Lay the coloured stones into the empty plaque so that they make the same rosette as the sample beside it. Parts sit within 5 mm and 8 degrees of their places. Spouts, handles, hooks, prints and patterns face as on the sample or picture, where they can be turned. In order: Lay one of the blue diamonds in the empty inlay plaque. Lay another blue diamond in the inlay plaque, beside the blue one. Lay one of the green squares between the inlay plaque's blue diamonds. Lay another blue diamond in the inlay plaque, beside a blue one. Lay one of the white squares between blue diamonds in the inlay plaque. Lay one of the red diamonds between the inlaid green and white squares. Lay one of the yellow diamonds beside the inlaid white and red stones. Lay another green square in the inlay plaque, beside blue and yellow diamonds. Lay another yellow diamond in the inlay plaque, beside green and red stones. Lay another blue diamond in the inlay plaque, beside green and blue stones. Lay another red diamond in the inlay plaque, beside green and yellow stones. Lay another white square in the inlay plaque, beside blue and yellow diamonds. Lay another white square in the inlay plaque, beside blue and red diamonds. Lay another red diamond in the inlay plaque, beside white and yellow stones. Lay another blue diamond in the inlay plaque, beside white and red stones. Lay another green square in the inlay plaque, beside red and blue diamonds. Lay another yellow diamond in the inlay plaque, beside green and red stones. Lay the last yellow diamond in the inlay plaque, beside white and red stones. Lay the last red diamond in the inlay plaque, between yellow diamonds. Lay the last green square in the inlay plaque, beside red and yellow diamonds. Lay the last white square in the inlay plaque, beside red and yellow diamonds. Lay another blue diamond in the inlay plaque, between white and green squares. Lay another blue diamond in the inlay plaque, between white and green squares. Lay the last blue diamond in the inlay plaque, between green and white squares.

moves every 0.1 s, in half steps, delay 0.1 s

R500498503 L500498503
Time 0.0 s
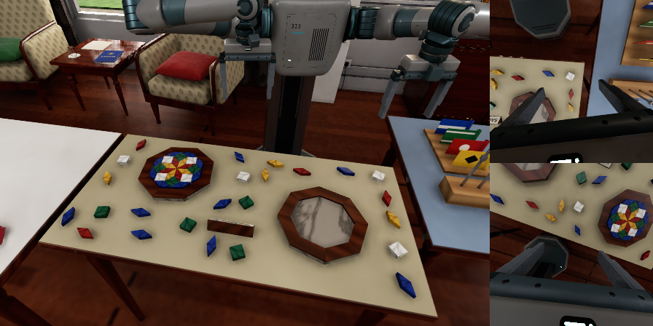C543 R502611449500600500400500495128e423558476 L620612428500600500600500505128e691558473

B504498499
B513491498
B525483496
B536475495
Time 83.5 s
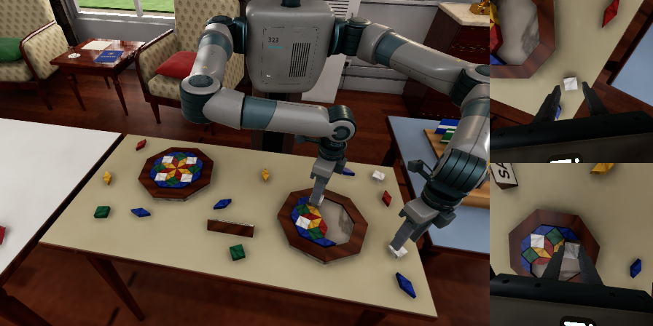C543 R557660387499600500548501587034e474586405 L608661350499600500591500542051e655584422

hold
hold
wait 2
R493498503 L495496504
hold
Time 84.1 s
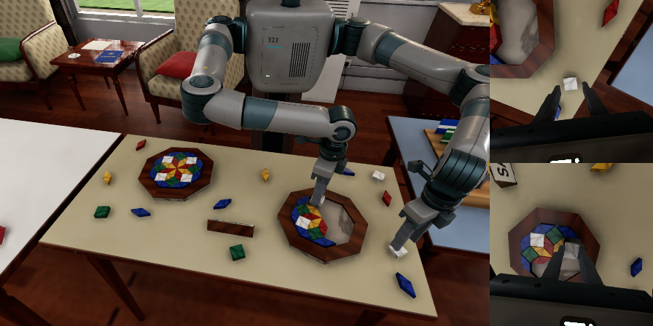C543 R557660387500600499548501587034e474586405 L608661350499600500591500542051e655584422

hold
L496496502
hold
hold
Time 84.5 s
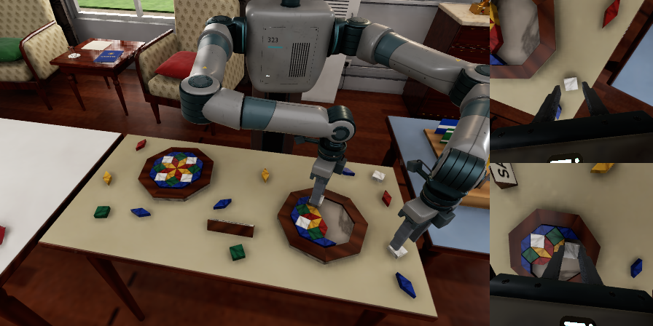C543 R557660387500600499548501587034e474586405 L608661351499600500591500542051e654584422

R498508503 L497512500
R498518503 L497524500
R496522505 L498534503
R495520504 L499532502498498499500
R490514503 L499528502
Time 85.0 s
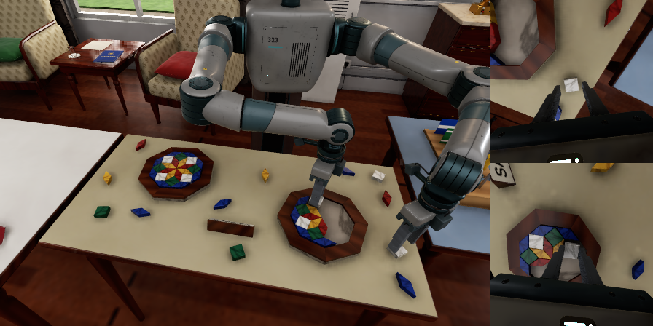C543 R557662387500600500548501587034e474587405 L607664350499600500591500542051e654586422

R488510503 L498522503
R489506502 L498516503
R492502501501500498500
L499504502
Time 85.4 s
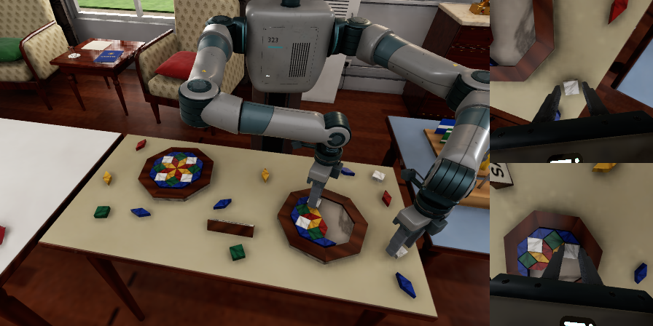C543 R555665387500600499548501587034e472589405 L607669350500600500590500543051e654588422

R496498502
R498498503500500500500
R498498503500500500510 L499498502500500500460
R498498503500500500507 L499498502500500500460
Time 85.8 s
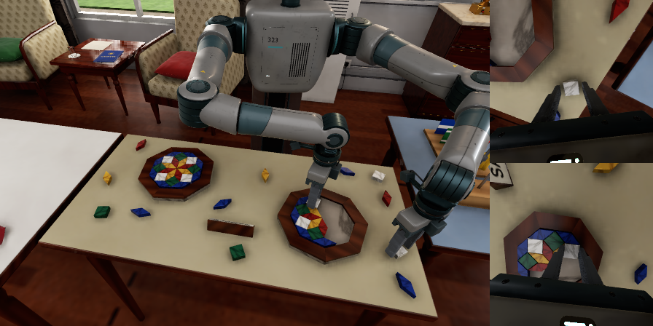C543 R555665387500600500548500587036e472589405 L607669350500600500590500543051e654588422

L498498503500500500460
L498496503500500500490
R497496500 L498494503500500500490
R496484502500502500500 L498474503500496500490
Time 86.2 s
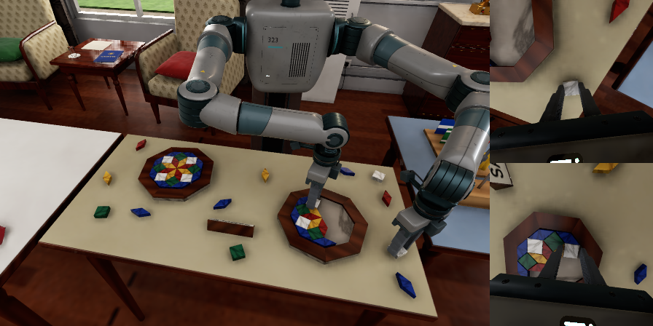C543 R555665387500600500548500587041e472589405 L607669350500600500590500543034e654588422

R491470506500504500500 L496452502500492500500
R476464512500508500500 L493440503500480500500
R456468523500514500500 L486444505500470500500
R431474534500518500500 L478456506501460498500e487476491
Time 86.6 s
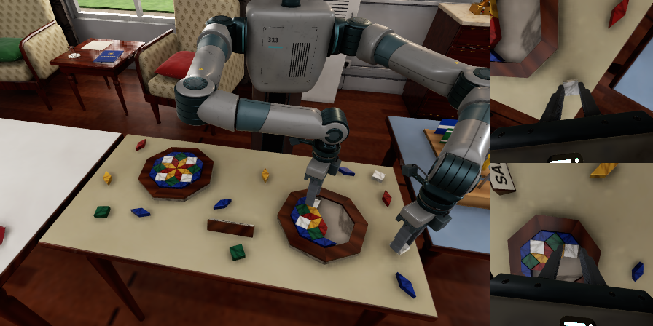C543 R553661388500600500551500586041e470587405 L607663350500600500587501549034e654586422

R407480546500522500500 L473466507501454498500e480478490
R387486554500522500500 L467474508500452500500
R375492560500522500500 L464480509500452500500
R371496562502522501500 L464486509500452500500
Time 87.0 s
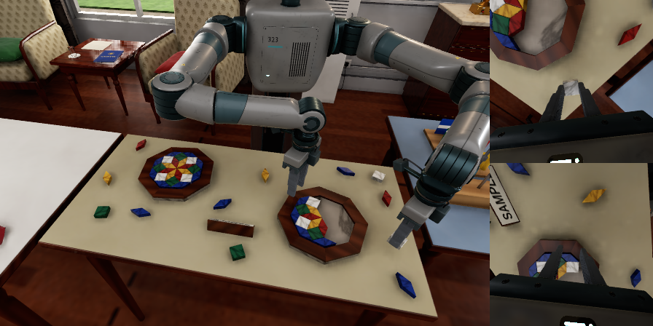C543 R538658395500600500560500580041e457585407 L603658351500600500573500569034e653582421

R370496564502522501500 L464490509500452500500
R367498564502522501500e371496552 L463494510500450500500
R367498564502522501500e373494559 L463496510500450500500
R367498564502522501500 L463498510500450500500
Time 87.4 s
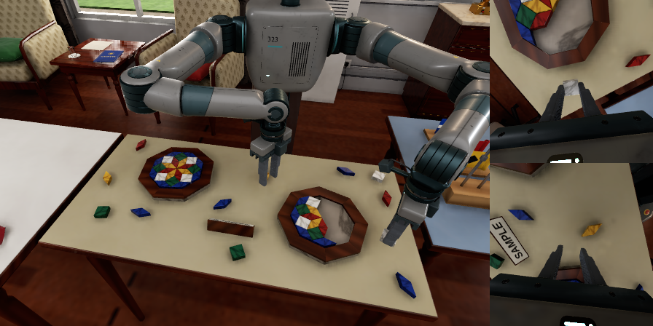C543 R515658405500600499571500571041e431584416 L596657352500600500548500588034e650581419

R369500565502522501500 L463498510500452500500
R369498565502522501500 L464498509500452500500
R369500565502522501500 L464496509499452502500
R369498565502522501500e382500605 L464498509499452502500
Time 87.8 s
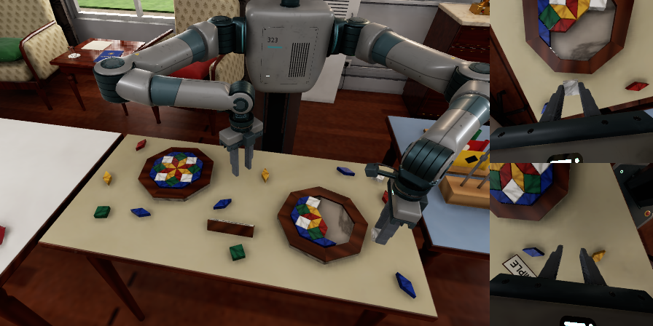C543 R496658414500600500578500563041e415584425 L591657353500600500526500597034e647581418

R370498564502524501500e385496614 L464498509500450500500
R370498564500524500500e391492626 L463498510500450500500
R370500564500522500500 L463498510500450500500
R370498564502522501500 L466498510500452500500
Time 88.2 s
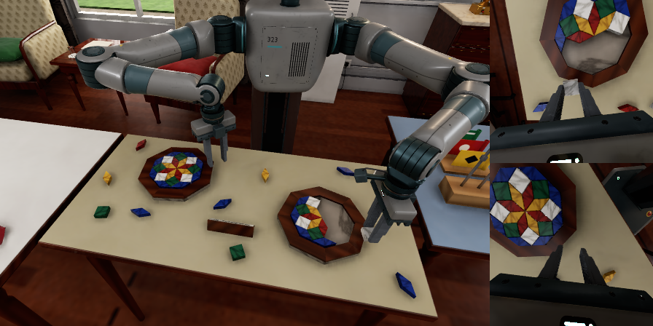C543 R475658424501600500585500552041e395584443 L585657355500600500499500600034e645581416

R371498565502522501500 L466498510500452500500
R371498565500522503500 L466498510500452500500
R371498565500522503500 L466498510500450500500
R371498565500522503500 L467498508499450502500e477492491
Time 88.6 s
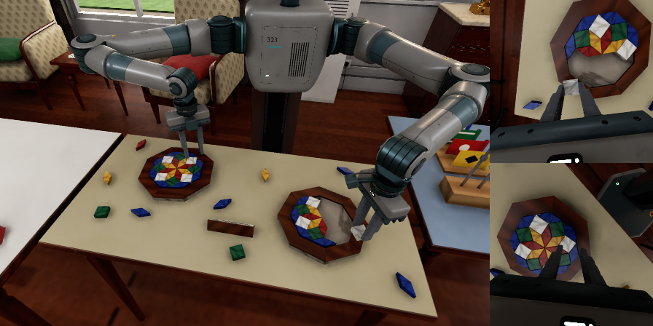C543 R454658433501600500591500541041e380584468 L579657356500600500472500596034e641581415

R370498564502522501500 L467498508499452502500e475494490
R371498565500522500500 L467498508499452502500
R371498565500522500500 L466498510500452500500
R371498565499524502500 L466498510500450500500
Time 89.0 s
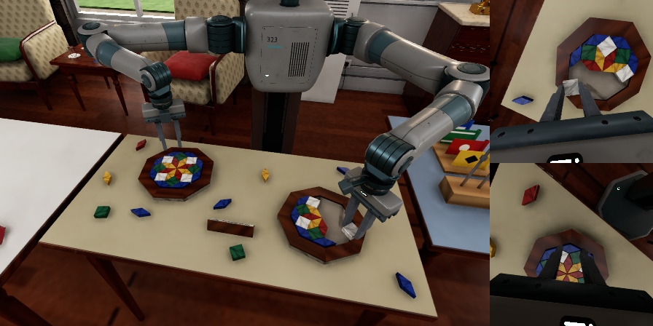C543 R430658444501600500596499528041e371584505 L573657357500600500444500583034e637580413

R371498562500522503500e506500658 L466498510500450500500
R374504562500522503500e514502644 L467502508500450500500
R379508561500522503500e518502625 L470508508500452500500
R395514552502522501500 L473512507500454500500
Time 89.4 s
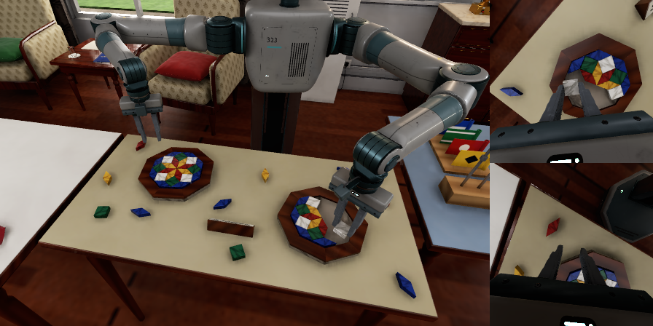C543 R412658453501600500598500518041e371584525 L568657358500600500426500567034e634580412

R414516544500520500500 L478516506500458500500
R444512529 L486512505499470502500
R471506516499508502500
hold
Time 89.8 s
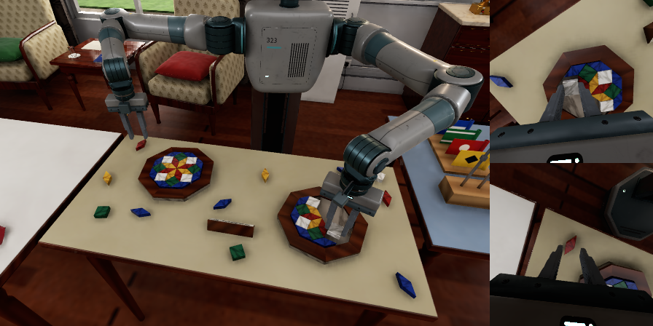C543 R399661459501600500600499508041e374583540 L564660359500600500413500550034e631581411

hold
L502498501
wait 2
R503496502
R506496502 L504498501
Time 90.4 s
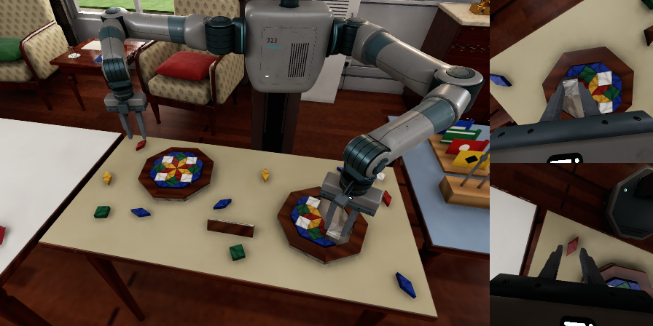C543 R398661459500600500600500507041e374583541 L564660359500600500412500548034e631582411

hold
hold
hold
hold
R502512501 L503510502
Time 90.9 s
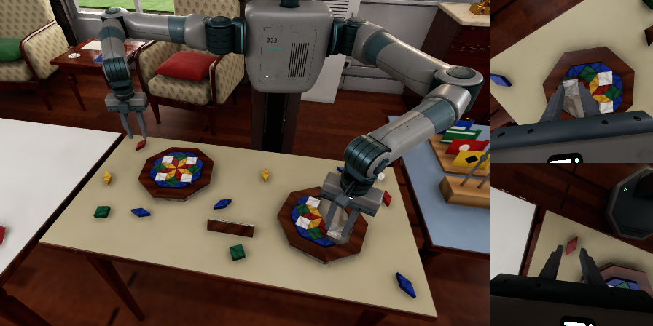C543 R399661459500600500600500507041e374583541 L565660358500600500412500548034e632582411

R503526500e497506488 L503518502e500508497
R503534502e498508486 L503524502
R503532502 L500518500
R503528502 L497514500
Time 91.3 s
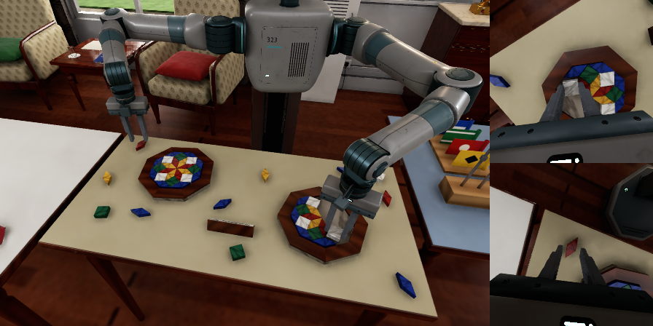C543 R399665459500600500600500507041e374584540 L565663358500600500412500548034e632583411

R503522502 L494510498
R502514501 L494506498
R502510501 L496504499
hold
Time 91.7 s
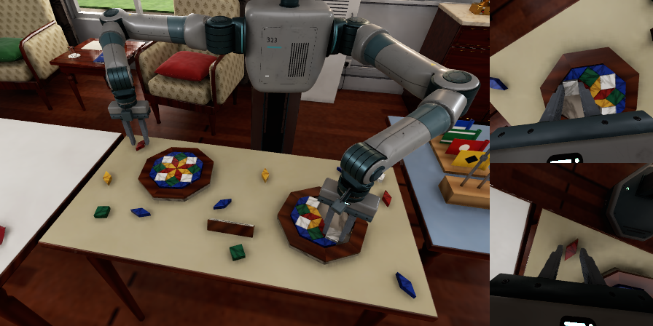C543 R399669459500600500600500507041e374584539 L564664358500600500412500548034e630584411

hold
R502498501
R502498501500500500460 L500498503500500500510
L502498501501500498507
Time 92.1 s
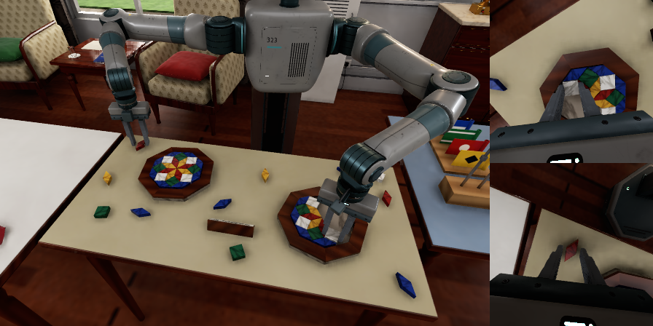C543 R399670459500600500600500507041e374584539 L564665358500600499412500548034e630584411

hold
hold
R502494501 L503496502
R504474501 L503484502
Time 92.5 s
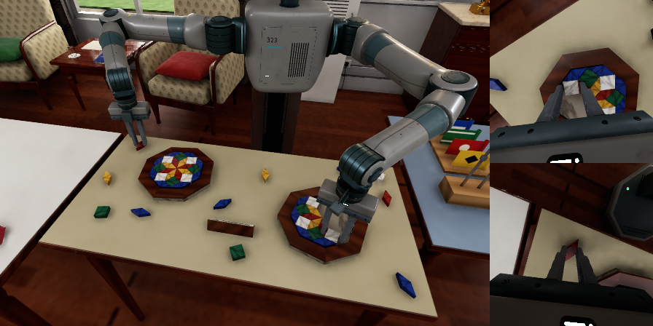C543 R399670459500600500600500507023e374584539 L563665358501600500413500548041e629584410

R508452499 L504472501499498502500
R524442490 L507466497499496502500
R544444480500496500500 L512468494499494502500
R573456467 L518474489500492500500
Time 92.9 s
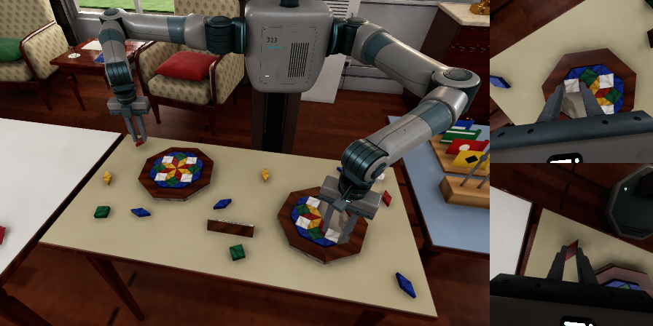C543 R401663458500600500600500507023e374583539 L564661358500600500412500547041e630583411

R597466454502494501500 L526480482500490500500
R617476444 L531486478500490500500
R628480440500494500500 L532492476500490500500
R635486437 L534496477500490500500
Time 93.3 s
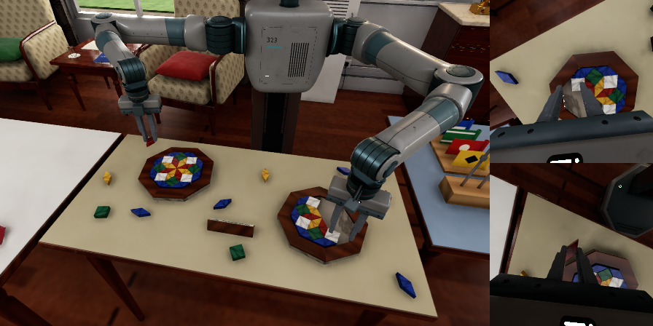C543 R416658451499600500600501510023e371583525 L568658354500600500410500543041e631581411

R637492437498494499500 L535498476500490500500
R637496437e519498311 L535498476500490500500e499504502
R639498438500494500500 L536498474500490500500
R639498435 L535498476500490500500
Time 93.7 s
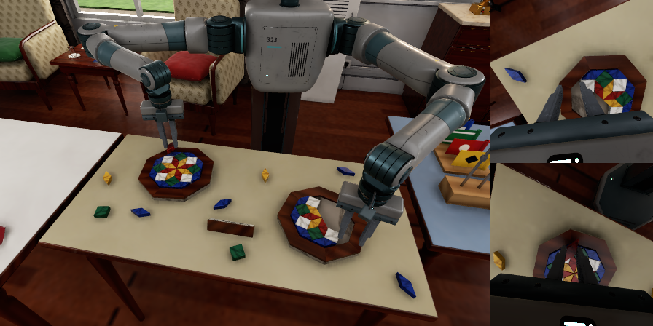C543 R437657440499600500599501512023e371584498 L573658350500600500407500538041e632581411

R639498435500496497500e561496310 L536498477500490500500
R639498435500496497500e574494319 L535498476500490500500
R637496437498494499500 L535498476500490500500
R637496437 L535496476497490500500
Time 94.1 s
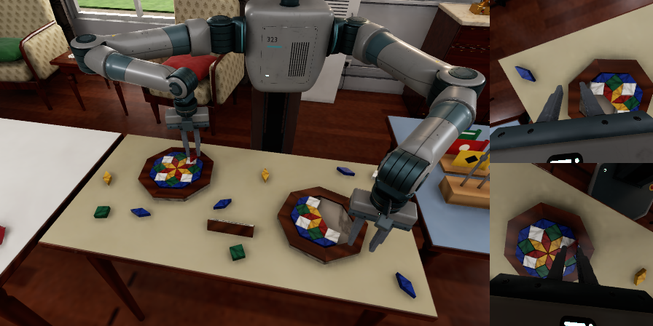C543 R459657430500600500599500515023e380584467 L578658346500600501405500532041e633582411

R637498437500494500500 L535498476497490500500
R639498438 L536498477498490499500
R640498436498494499500e620500369 L535498476500490500500
R640498436e626496381 L535498476500490500500
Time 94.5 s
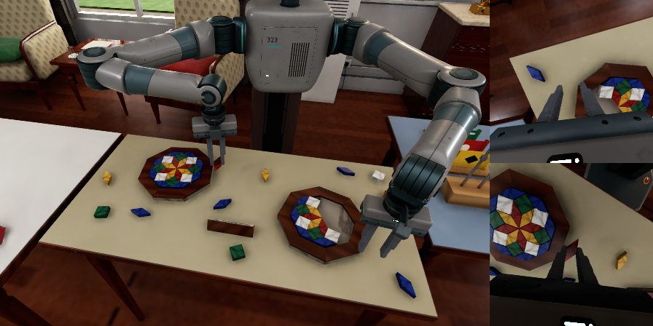C543 R484657418499600501598501518023e402584436 L585658341500600500404500526041e633582412

R639498435498494499500 L535498476500490500500
R637496437 L535498476500490500500
R637496437498496499500 L534498477500490500500
R637498437498496499500 L534498477498490499500
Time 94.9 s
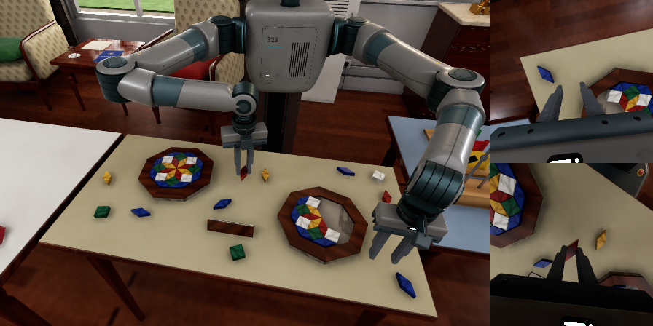C543 R503657409499600501598501520023e418583423 L589658338500600501402500522041e632582411

R636498435498494499500 L534498477498490499500
R636498435 L535496476498490499500
R636498435498494499500e634502451 L535498476500490500500
R636498435e637498458 L532498476500490500500
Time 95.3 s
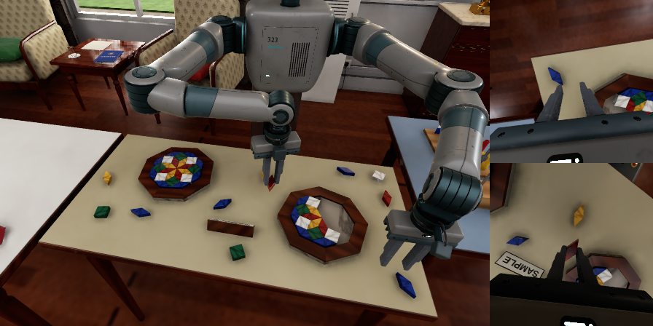C543 R525657398499600501597501523023e439584412 L595658333500600500401500516041e631583411

R636498435497494498500 L532498476500490500500
R633502436 L531502478498492499500
R626508438498494499500 L531506478498490499500
R610514447 L526512482498490499500
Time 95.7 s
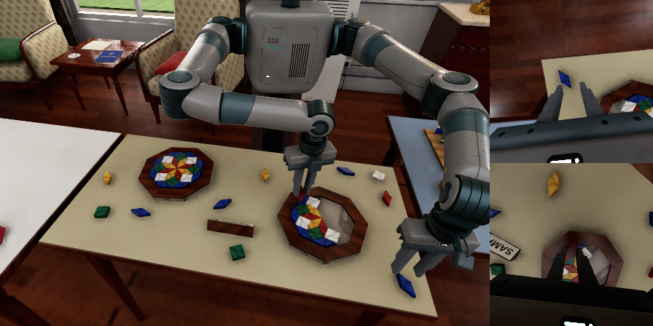C543 R547657388499600501597500526023e462584406 L600658329500600500401500511041e628584410

R588516457498496499500 L521514485
R554512473 L513510492498494499500
R526506484
hold
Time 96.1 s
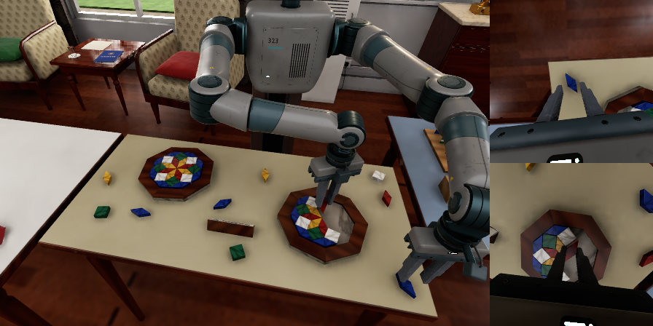C543 R561660381499600501596500527023e479586405 L604661326500600500400500506041e626586409

L498498503500500500500
hold
L498498503
hold
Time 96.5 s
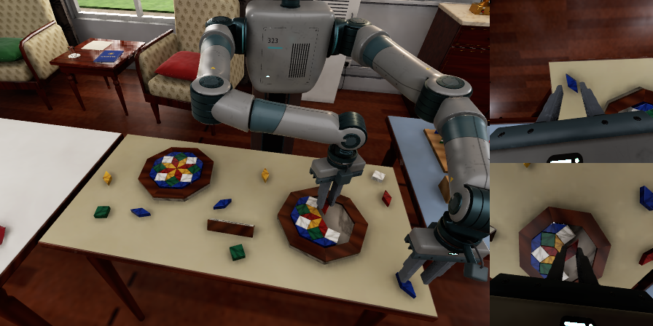C543 R562660381500600500596500528023e480586405 L604661326500600500400500506041e625586409

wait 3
R495498504 L496496505
R493498503 L495496506
hold
L496496505
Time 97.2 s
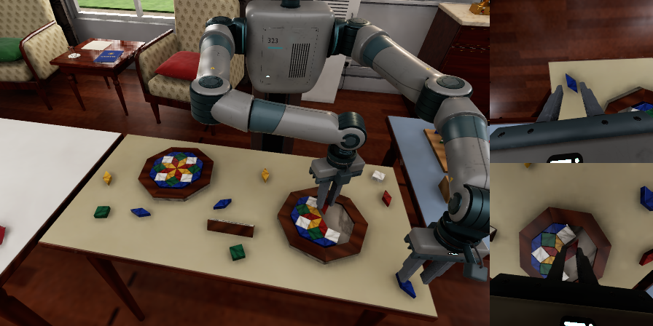C543 R561660381500600500596500528023e480586405 L604661326500600500400500506041e625586409

hold
hold
R498508503 L498510503
R498516503 L498524503
R496522502 L498534503
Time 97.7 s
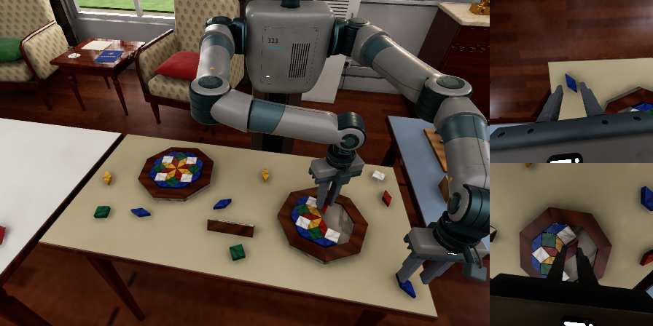C543 R561661381500600500596500528023e480586405 L603662326500600500400500506041e625586409

R496520502 L498534503
R493514503 L498528503
R493510503 L498520503
L499514504
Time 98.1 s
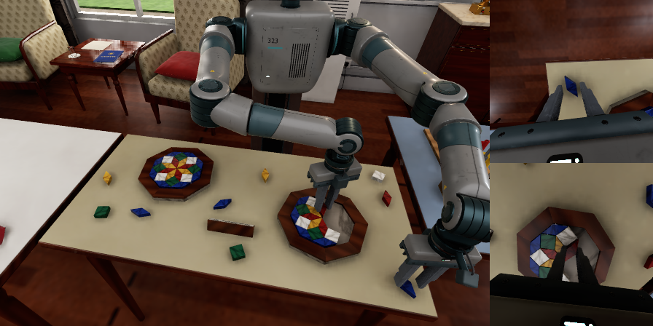C543 R560664381500600500596500528023e479588405 L603668326500600500400500506041e624590409

R496502502 L498508506
L498504506
hold
hold
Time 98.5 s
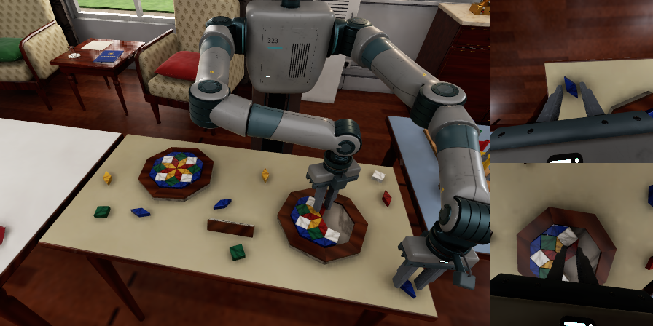C543 R560665381500600500596500528023e479589405 L603669326500600500400500506041e624591409

R498498503498498499510 L498498503500500500460
R498498503498498499507
hold
R497498500500500500500
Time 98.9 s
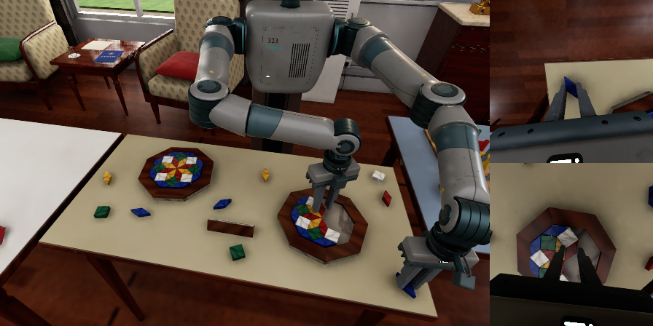C543 R560665381500600500596500528030e479589405 L603669326500600500400500506023e624591409

R497496500 L499494504
R496484502 L498474506498498499500
R490470503500502500500 L497452508498494499500
R473464503 L492440514500488500500
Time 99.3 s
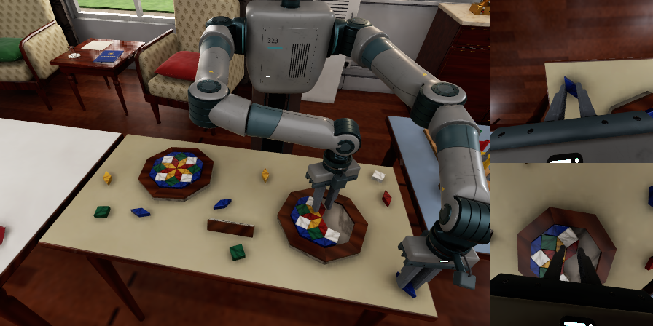C543 R560664381500600500596500528030e478589405 L603668326500600500400500506023e624590409

R452468502500504500521 L488444523500482500500
R420474501500504500500 L480454535500478500500e528468506
R394480500500506500500 L472466546500476500500
R371484500500506500500 L466474554502474501500
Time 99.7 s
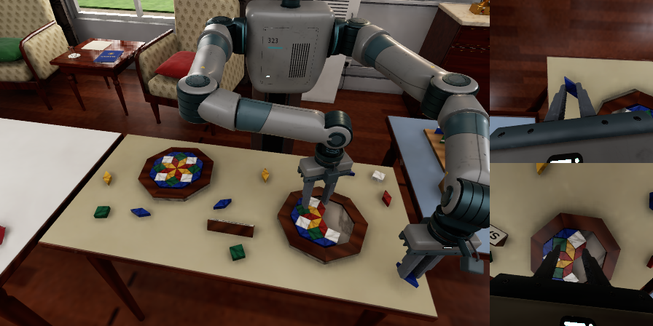C543 R552659381500600500596500526051e472586405 L601660330500600500400500496023e629585410

R357492500500506500500 L463480562502474501500
R351496501500506500500 L463486562502472501500
R348498501502506501500 L461492563502474501500
R348498501502506501500 L463496565502474501500
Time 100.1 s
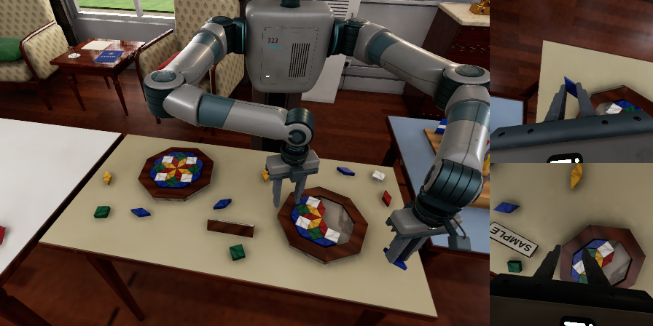C543 R526658380500600499597500522051e446584409 L595657340500600500402500480023e638580414

R348498501502506501500 L463498565500474500500
R348498501 L464496563500472500500
R348498501500506500500e385494560 L463496562500472500500
R348498501500506500500 L463496562502472501500
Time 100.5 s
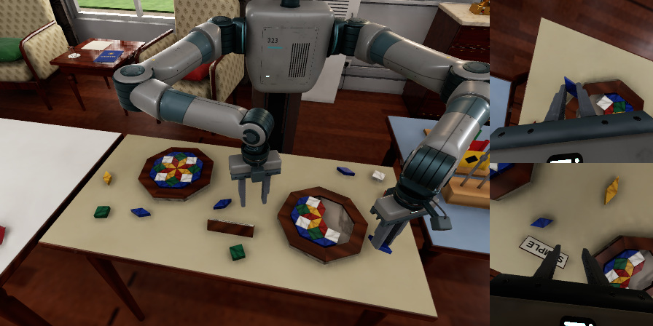C543 R505658380500600500598500520051e431585415 L590657348500600499406500467023e642579415

R348498501500506500500 L461498563502474501500
R348498501502506501500 L463498565502474501500
R350498500502506501500 L464498563502474501500
R350498500500506503500 L464498563502474501500
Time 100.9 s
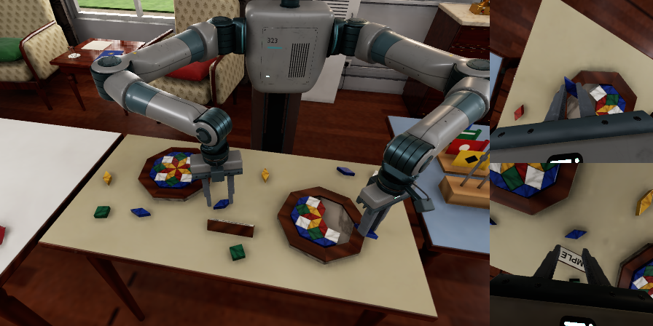C543 R481658379501600500599499517051e413584427 L583657358500600499412500453023e645578417

R350498500499506502500 L463498562502472501500
R348498501499506502500e431496571 L463498562500472500500
R350498502500506500500e436494572 L463498562500474500500
R350498502500506500500 L464498563500474500500
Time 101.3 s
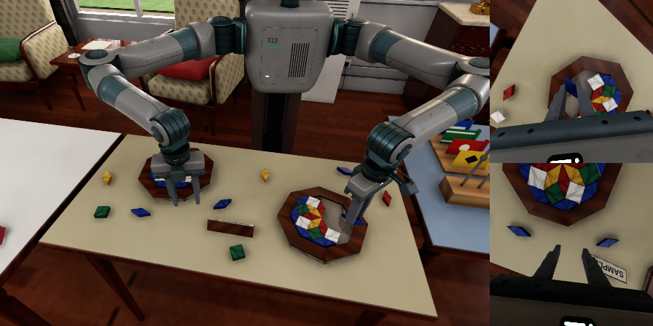C543 R457658379500600500599500513051e399584439 L577657368500600500420500440023e646578417

R351498501 L464500563502474501500
R351498501499506502500 L464498563502472501500
R351498501 L465498561502474501500
R351498501499506502500 L465498561502474501500
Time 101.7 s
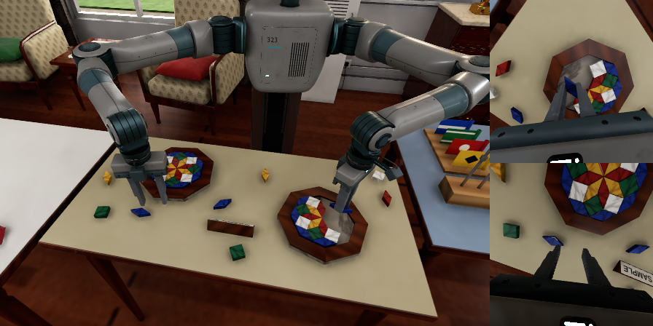C543 R433658378501600500599499510051e390584451 L571657377500600500430500429023e646577417

R351498501499506502500 L465498561500474500500
R354502500500506503500e480498535 L465502561501472498500
R361506501500506503500 L467508560501472498500
R378512501499506502500 L472514552502474501500
